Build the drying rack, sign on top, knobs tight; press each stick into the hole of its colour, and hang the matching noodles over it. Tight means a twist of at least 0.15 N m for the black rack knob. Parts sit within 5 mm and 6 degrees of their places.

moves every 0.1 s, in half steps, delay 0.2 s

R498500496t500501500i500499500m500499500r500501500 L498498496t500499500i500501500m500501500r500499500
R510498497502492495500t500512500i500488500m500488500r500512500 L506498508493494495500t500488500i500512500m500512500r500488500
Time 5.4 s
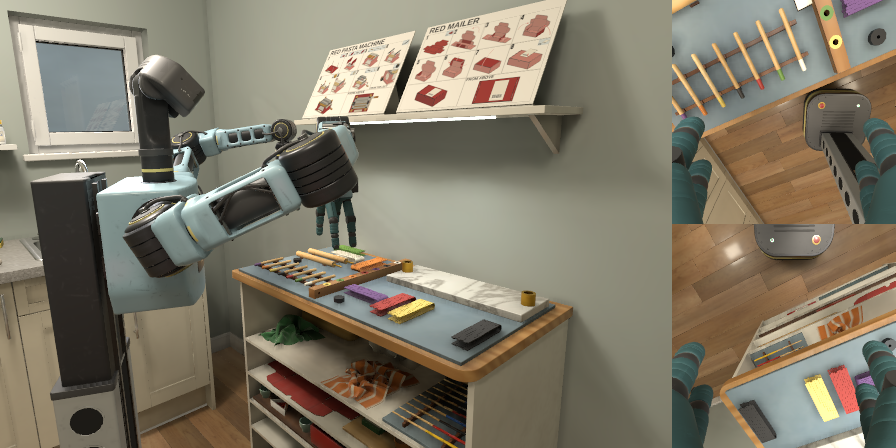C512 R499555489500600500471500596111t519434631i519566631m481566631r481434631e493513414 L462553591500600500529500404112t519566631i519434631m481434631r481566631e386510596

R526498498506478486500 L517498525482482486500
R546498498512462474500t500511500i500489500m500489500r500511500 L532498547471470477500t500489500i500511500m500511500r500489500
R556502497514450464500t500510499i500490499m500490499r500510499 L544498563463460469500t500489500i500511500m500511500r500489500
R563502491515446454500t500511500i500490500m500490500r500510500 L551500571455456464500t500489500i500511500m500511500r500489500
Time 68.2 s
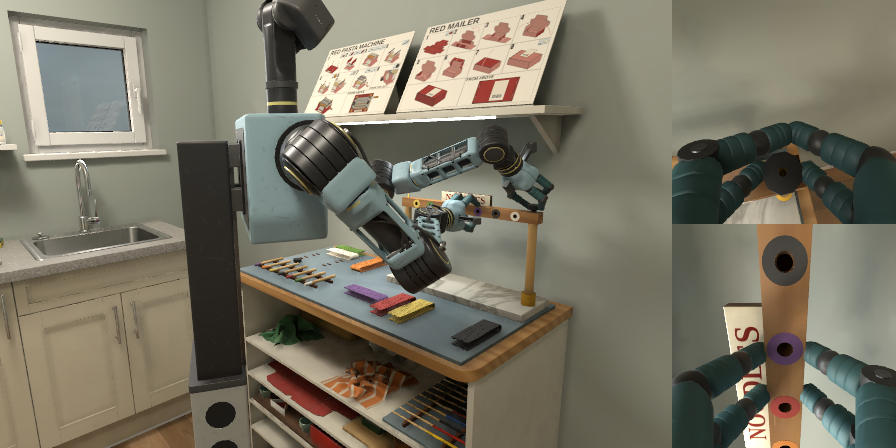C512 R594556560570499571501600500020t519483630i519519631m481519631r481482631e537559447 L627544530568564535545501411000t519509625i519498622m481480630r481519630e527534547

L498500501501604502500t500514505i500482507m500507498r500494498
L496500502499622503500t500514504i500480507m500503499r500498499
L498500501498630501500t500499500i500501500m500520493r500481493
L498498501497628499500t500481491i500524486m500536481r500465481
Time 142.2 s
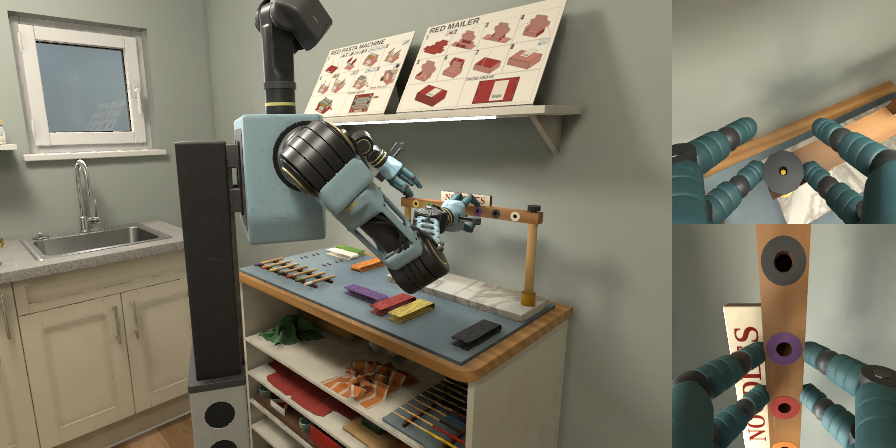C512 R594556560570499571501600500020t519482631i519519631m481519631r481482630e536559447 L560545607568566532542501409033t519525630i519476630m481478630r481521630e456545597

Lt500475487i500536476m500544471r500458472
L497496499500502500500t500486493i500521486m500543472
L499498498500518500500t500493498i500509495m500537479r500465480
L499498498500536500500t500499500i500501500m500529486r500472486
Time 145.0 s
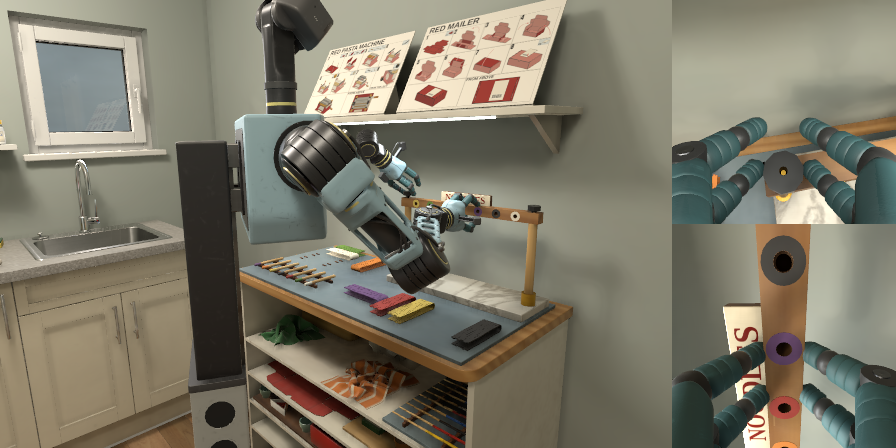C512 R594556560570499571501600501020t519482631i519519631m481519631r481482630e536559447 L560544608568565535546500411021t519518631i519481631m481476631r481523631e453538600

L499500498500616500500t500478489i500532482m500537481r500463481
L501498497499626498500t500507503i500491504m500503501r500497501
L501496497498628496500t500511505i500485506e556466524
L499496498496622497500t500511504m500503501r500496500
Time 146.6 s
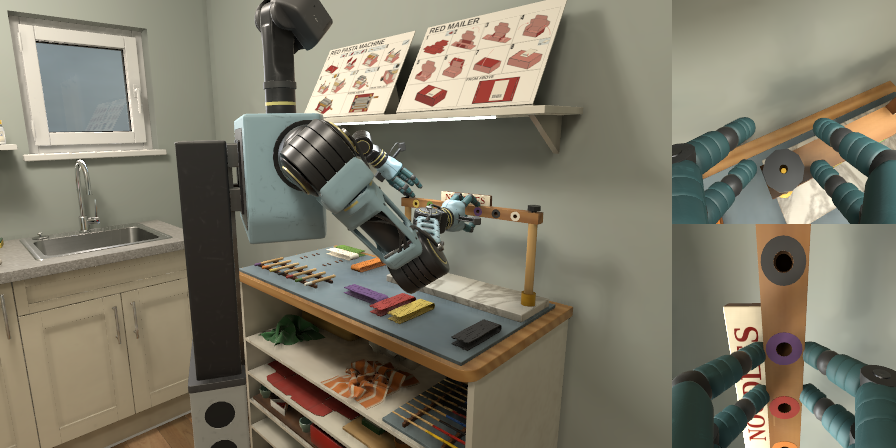C512 R594556560570499571501600501020t519482631i519519631m481519631r481482630e536559447 L560545607568566532541501409041t519529631i519471631m481470631r481529631e451534601

hold
hold
hold
L500500500t500494500i500506500m500506500r500494500
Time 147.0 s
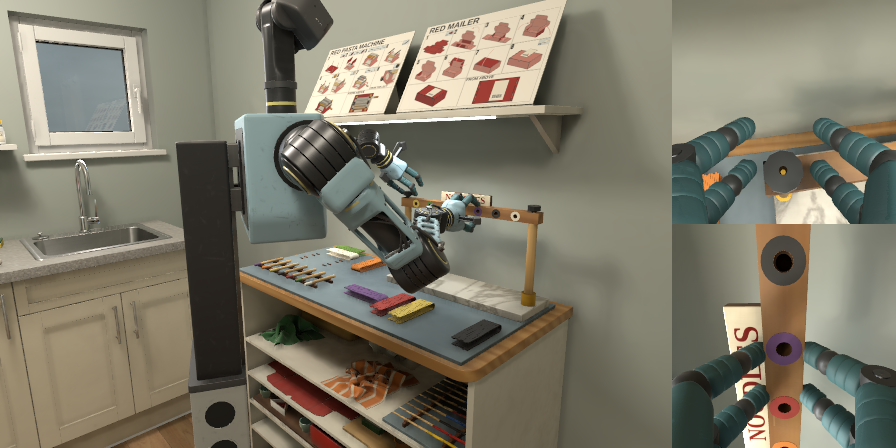C512 R594556560570499571501600500020t519482631i519519631m481519631r481482630e536559447 L560544608564565542555501416041t519529631i519471631m481471631r481529631e454532602

L498500501499500498500t500496499i500505499m500505499r500495499
L498500501499502498500t500486496i500521494m500522494r500478494
L499500498499504498500t500495500i500505500m500505500r500495500
L499500498500518500500i500503501m500503501r500502501
L501500497500536500500t500500502i500498503m500497501r500503501
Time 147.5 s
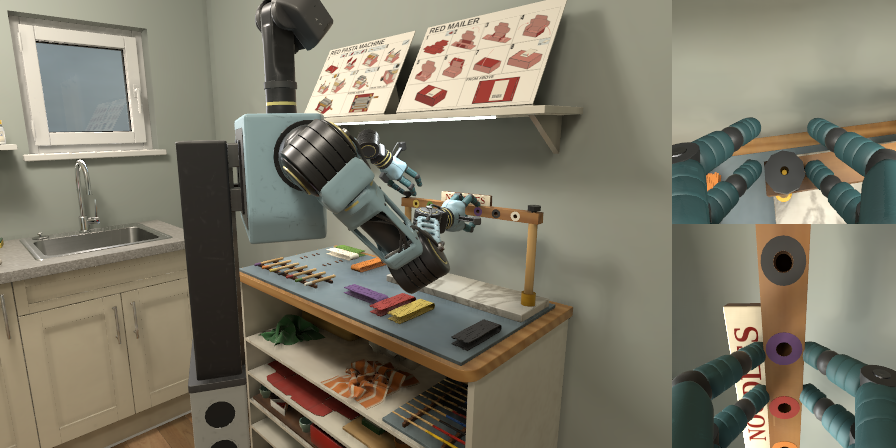C512 R594556560570499571501600500020t519482631i519519631m481519631r481482630e536559447 L560544608564564541554500416022t519520629i519482629m481479630r481521630e453533602

L499502498499568503500t500493497i500512496m500514495r500485495
L499502498499594503500t500481491i500529485m500531485r500467485
L499500498500616500500t500475487i500537476m500541476r500458476
L501498497498626496500t500484492i500525484m500537480r500462479
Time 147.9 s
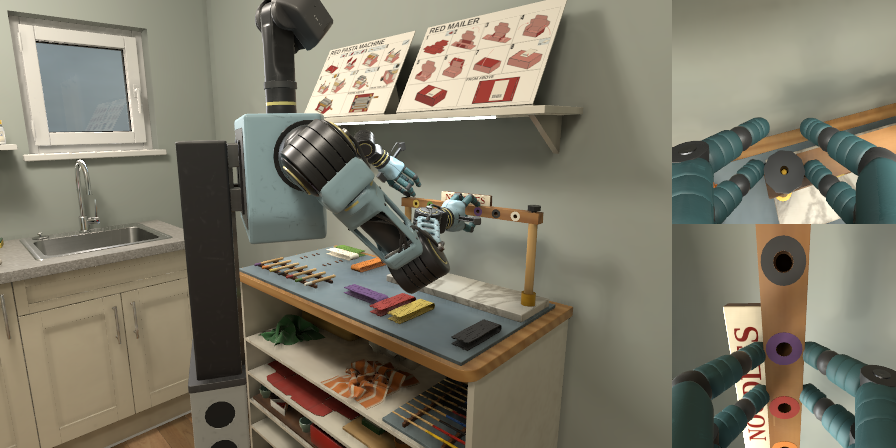C512 R594556560570499571501600500020t519482631i519519631m481519631r481482630e536559447 L560545607572566522530500404013t519516629i519487629m481479630r481522631e448536600

L501496497498624496500t500493497i500512493m500530485r500468484e551468522
L500496500498614496500t500499500i500503498m500522491r500476490
L497496499498596496500t500506502i500494502m500512496r500486495
L497496499501578497500t500510504i500486505m500504499r500494498
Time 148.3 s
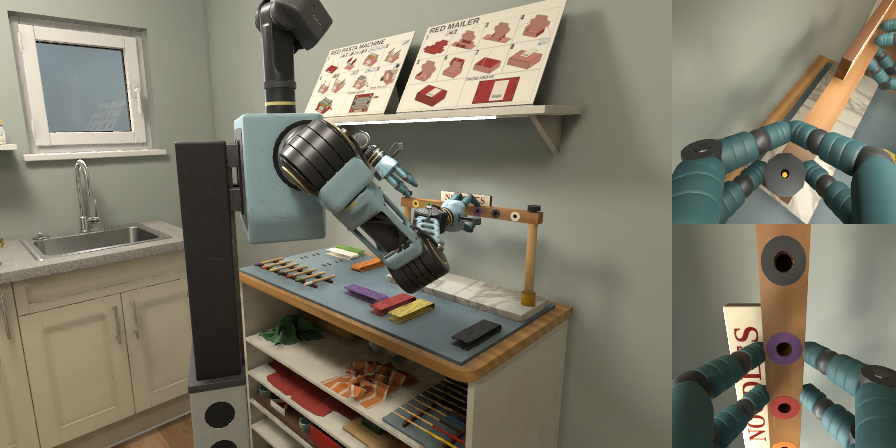C512 R594556560570499571501600500020t519482631i519519631m481519631r481482630e536559447 L560545606569565468459499409000t519509626i519498624m481481630r481521631e455532602

L496496497502528499500t500511503i500485505m500503499r500495498
L497496499503472501500t500512503i500483505m500498500r500501500e461490502
L497498495501420502500t500512501i500483503m500493500r500506500e414522489
L496498496501388502500t500510501i500486502m500493500r500507500e409548474
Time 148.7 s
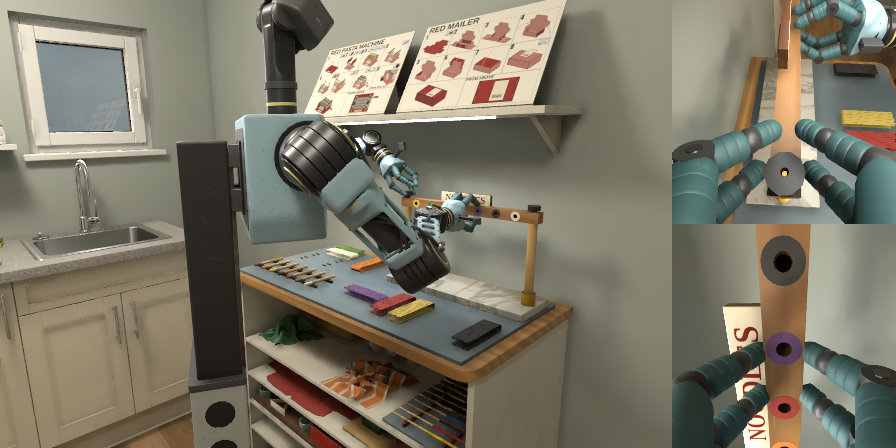C512 R594556560570499571501600501020t519482631i519519631m481519631r481482630e536559447 L560545606554564445429500430017t519519630i519486628m481479630r481522631e462531603

L496498500502368499500m500493501
L497496504502360499500m500496500
L500494500503366496500t500498500i500504500m500504500r500496500e490488503
L503492496502382495500t500490498i500516497m500515497r500485497
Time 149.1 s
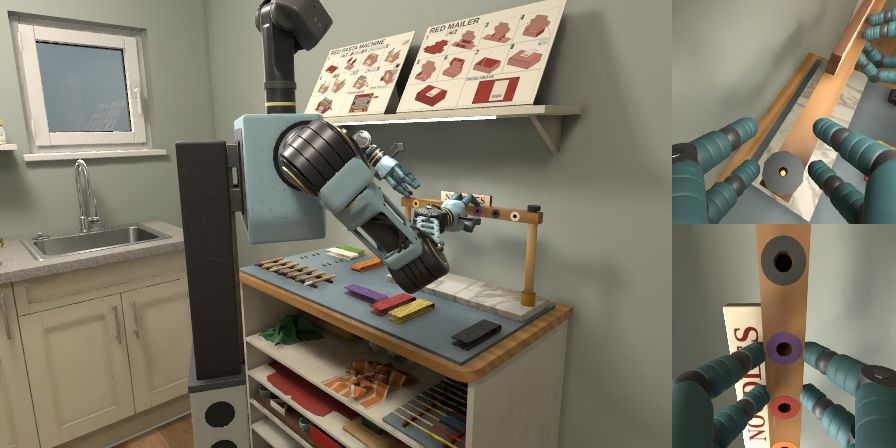C512 R594556560570499571501600501020t519482631i519519631m481519631r481482630e536559447 L560546607574567491488500401042t519530631i519471631m481472631r481528631e448537599

L502492499502414495500t500490500i500510500m500510500r500490500
L498494501502452495500t500496500i500507499m500507499r500494499
Lt500488496i500519492m500521491r500480492
Lt500478489i500534480m500537479r500464479
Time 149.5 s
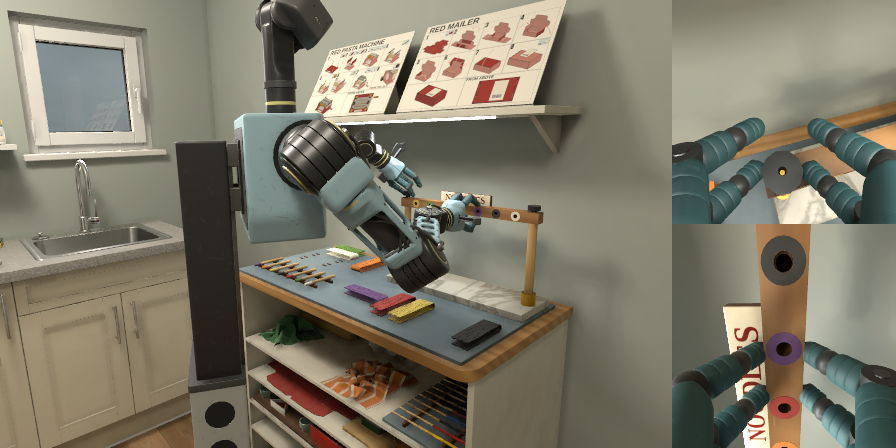C512 R594556560570499571501600501020t519482631i519519631m481519631r481482630e536559447 L560545608566565538551500414024t519521630i519481630m481478631r481521630e453532602

L499498498500510500500t500473485i500538473m500543471r500457471
L499498498500526500500t500484491i500523483m500540473r500459473
Ri501455468m501456470r501546462 L499498498499552503500t500493497i500510494m500534481r500466481
L498500496499582503500t500499500i500502499m500527487r500474487
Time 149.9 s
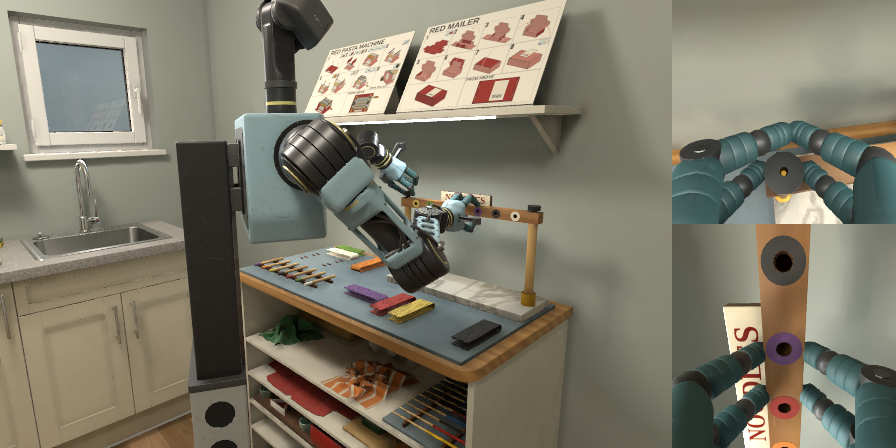C512 R594556560570499571501600500020t519482631i519519631m481519631r481482630e536559447 L560545608566564539551500414000t519509625i519500622m481481630r481519630e452532602

L498500496501606502500t500505502i500494503m500518493r500482493
L499500498499622498500t500511504i500485506m500508498r500492498
L502498499498624496500t500515504i500478507m500499500r500501500
L502498499498618496500t500504502i500494503m500512496r500487496e562460525
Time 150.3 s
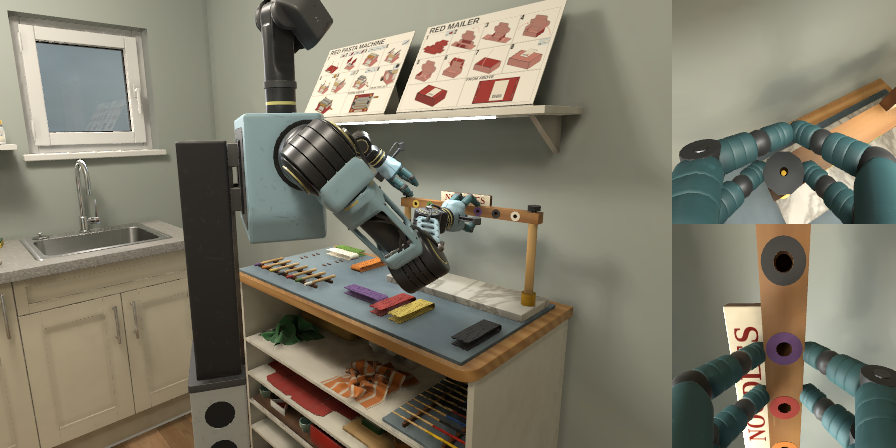C512 R594556560570499571501600500020t519482631i519519631m481519631r481482630e536559447 L560545607575566503504500400000t519512626i519497623m481480630r481520630e448536600

L500498500498604496500t500487494i500516491m500528486r500471486
L497496499501586497500t500473486i500536476m500542473r500457472
L496494497501560497500m500540474r500458473
L496496497502504499500t500494497i500510493m500529485r500469484
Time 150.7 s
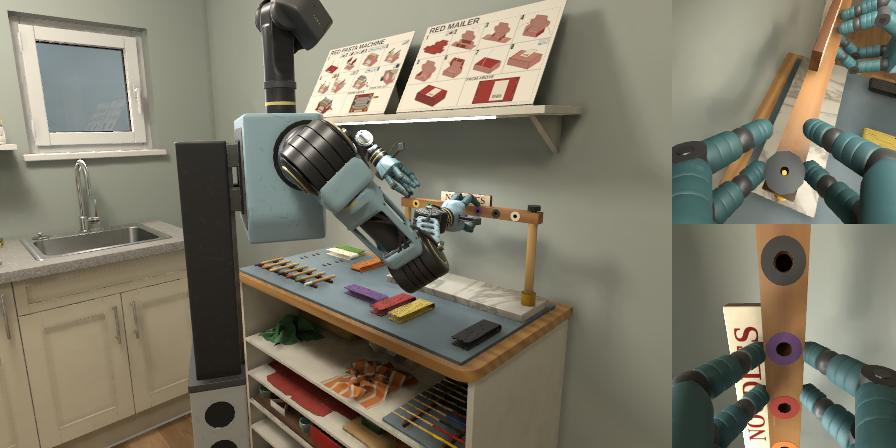C512 R594556560570499571501600500020t519482631i519519631m481519631r481482630e536559447 L560545606561565453440499420004t519513627i519493625m481481629r481521630e460531603

L498498496501448502500t500511505i500486507m500507498r500492497e439512494
L496498496501400502500t500521507i500470510m500491502r500507501e405538480
L495498498503374501500t500521506i500470509m500489501r500510501e412552470
L496498502502362499500t500514503m500489501r500510501
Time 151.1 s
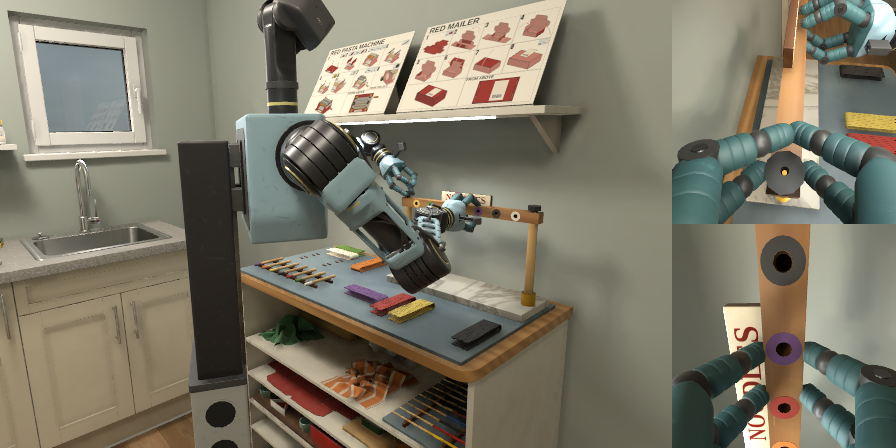C512 R594556560570499571501600500020t519482631i519519631m481519631r481482630e536559447 L560545606561565455442499419001t519513626i519496623m481480630r481521630e456533602

L501494502503360496500t500505501i500490502m500493501r500506501
L504490498502374495500i500497501m500498500r500502500
L503490496504394494500t500499500m500501500
L499492498502432495500r500499500
